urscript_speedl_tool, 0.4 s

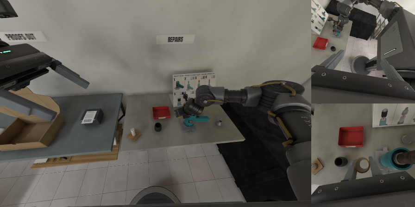R 161 562 463, -16 86 49, 95 0 33, 34. L -195 152 177, 74 67 -8, 1 -13 -99, 110. Base. Camera 1495, 0 71 71, 100 0 0

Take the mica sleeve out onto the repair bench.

speedl(in_tool([-0.103, -0.066, 0.189, 0.10, 0.01, -0.19]), a=5) # right
rq_move(255) # right
speedl(in_tool([0.000, 0.000, 0.000, 0.00, 0.00, 0.00]), a=5) # left
rq_move(0) # left
set_base([0.000, 0.000, 0.000])
